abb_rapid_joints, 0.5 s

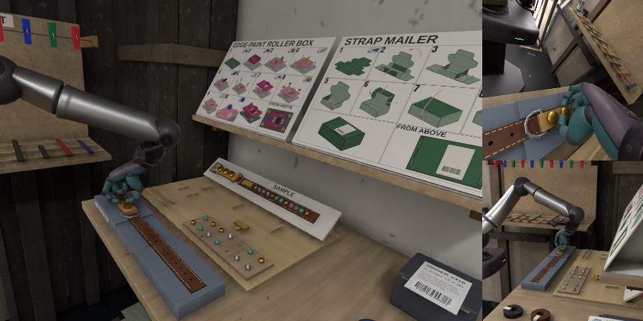R joints -36 44 -54 83 -128 -105 27, 480 93 34, 0 -1 -100, -66 75 -1, 6, tips 16 33 106, 21 62 108, 6 45 63, -10 42 56, -22 42 51. Torso joints 566. Base. Camera 207 -605 402, 69 66 -30, 71 -70 8
MoveAbsJ [-35.8,43.9,-53.7,82.7,-128.1,-104.7,26.7], vmax, fine, tool0;
g_MoveTo 5.9;
Set_thumb [16.3,32.7,105.9];
Set_index [20.8,62.4,107.8];
Set_middle [6.4,44.8,63.0];
Set_ring [-9.8,42.4,56.1];
Set_little [-21.8,41.6,50.8];
Set_torso [565.9];
Set_base [0.0,0.0,0.0];

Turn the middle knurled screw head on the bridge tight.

MoveAbsJ [-36.2,46.4,-49.2,75.5,-140.0,-109.8,8.3], vmax, fine, tool0;
g_MoveTo 12.5;
Set_thumb [15.0,28.9,106.5];
Set_index [19.2,66.3,107.8];
Set_middle [6.4,44.5,63.1];
Set_ring [-9.9,42.7,56.0];
Set_little [-21.3,41.1,51.4];
Set_base [0.0,-0.1,0.0];
